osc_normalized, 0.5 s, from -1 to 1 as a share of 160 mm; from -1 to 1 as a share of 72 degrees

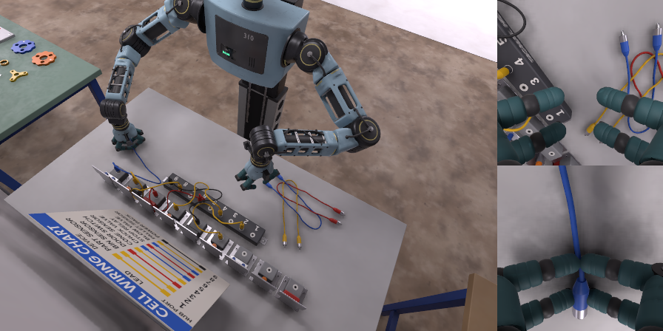R 456 -310 -8, 0 0 -100, 88 -47 0, 0, tips 19 -7 108, 19 8 107, -19 12 108, -19 -12 107. L 398 255 155, 0 0 -100, -86 51 0, 25, tips 19 21 110, 19 -21 109, -19 -21 109, -19 20 109. Base. Camera 807 419 930, -49 -24 -84, -52 85 6

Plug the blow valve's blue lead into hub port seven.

[-0.053, 0.328, 0.482, 0.255, -0.116, -0.017, 1.00, 0.000, 0.000, 0.000, 0.000, 0.000, 0.000, 0.000, 0.000, 0.000, 0.000, 0.000, 0.000, -0.002, 0.000, 0.001, 0.000, 0.000, 0.000, 0.55, 0.000, 0.000, 0.000, 0.000, 0.000, 0.000, 0.000, 0.000, 0.000, 0.000, 0.000, 0.000, 0.000, 0.000, 0.000]
